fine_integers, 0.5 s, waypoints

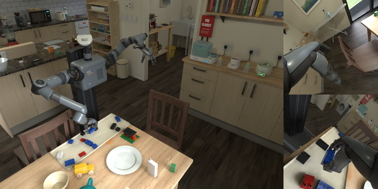R 399 -305 69, -1 0 -100, -16 99 0, 57, tips 17 10 124, 27 83 125, 6 83 125, -13 42 57. L 432 378 433, 1 0 -100, -97 -26 -1, 96, tips 17 13 122, 29 -106 123, 6 -107 125, -18 -107 121. Base. Camera 1451 -943 1106, -54 66 -52, 77 64 0
39868,-30525,6851,2476,-31252,-48,5699,1700,984,12368,2688,8331,12471,560,8335,12465,-1346,4189,5691,43193,37773,43270,-24822,19119,-101,9600,1686,1263,12196,2906,-10597,12349,560,-10689,12459,-1799,-10703,12099,0,0,0

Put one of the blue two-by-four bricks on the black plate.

54899,-17746,10376,1168,-31341,41,4214,2171,5193,11259,2491,6161,12163,560,6179,11961,-1323,4117,5727,43245,37795,43240,-24827,19123,-97,9600,1685,1263,12196,2906,-10597,12349,560,-10689,12460,-1799,-10703,12099,-1,0,3
